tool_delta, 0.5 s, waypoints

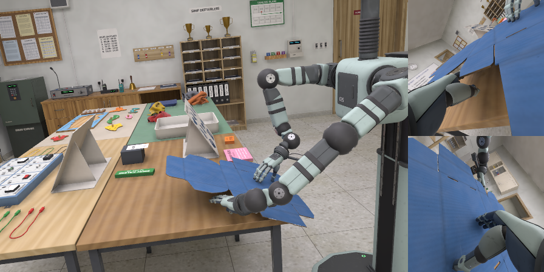R 201 558 1231, -42 91 -5, -65 -33 -68, 81, tips 12 -10 102, 18 89 104, 4 89 106, -11 90 102. L 32 569 980, -20 93 31, 51 37 -78, 49, tips 20 -64 86, 22 -121 81, 3 -129 85, -15 -122 82. Base. Camera 1355, -3 27 96, 100 10 0

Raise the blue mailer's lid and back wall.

R500499508499500501490t509504501i500500500m500495501 L522453520500503507510t499511508i500500500m500500500r500500499 B500500500
